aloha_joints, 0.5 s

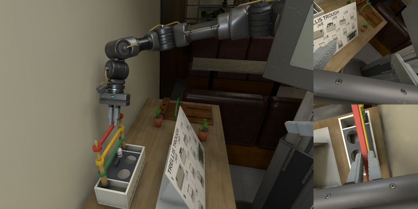R joints 63 58 -66 72 -67 0 -127, 592 -468 283, 28 28 -92, 71 -70 0, 11. L joints 71 38 -54 126 -65 27 -91, 359 52 517, -36 -76 -54, -93 26 25, 110. Torso joints 918. Camera 768 121 695, -48 -73 -49, -84 54 0
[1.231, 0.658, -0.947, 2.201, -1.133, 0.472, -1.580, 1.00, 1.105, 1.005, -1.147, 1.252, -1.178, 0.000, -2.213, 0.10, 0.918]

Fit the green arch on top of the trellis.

[1.231, 0.659, -0.947, 2.202, -1.133, 0.472, -1.579, 1.00, 1.095, 1.000, -1.150, 1.243, -1.165, 0.000, -2.221, 0.29, 0.918]
